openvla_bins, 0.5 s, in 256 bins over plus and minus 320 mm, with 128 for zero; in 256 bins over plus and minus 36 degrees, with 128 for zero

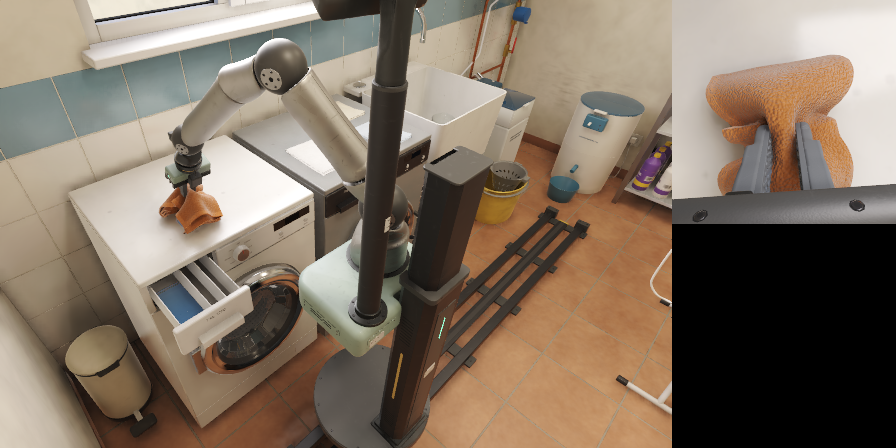R -430 -98 1195, -29 50 82, 73 -44 53, 17. Base. Camera 1652, 1 -77 -64

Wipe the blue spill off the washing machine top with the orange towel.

126 144 140 130 127 129 22 128 128 128
